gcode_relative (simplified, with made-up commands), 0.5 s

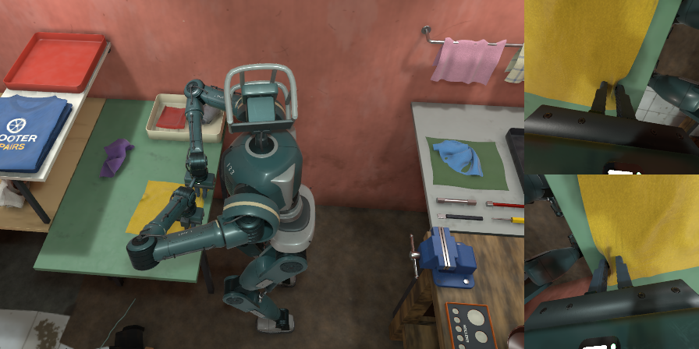R 282 -96 813, 5 0 -100, 100 -6 5, 16. L 301 62 813, 5 0 -100, -100 7 -5, 17. Base. Camera -59 918 2274, 6 -61 -79, -100 -8 -1

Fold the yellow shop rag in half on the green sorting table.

T1 G91 G1 X6.0 Y-0.3 Z0.1 A-0.3 B-3.4 C-0.4 S7.4
T2 G91 G1 X5.6 Y-0.6 Z0.1 A-0.6 B-3.3 C-0.3 S2.1
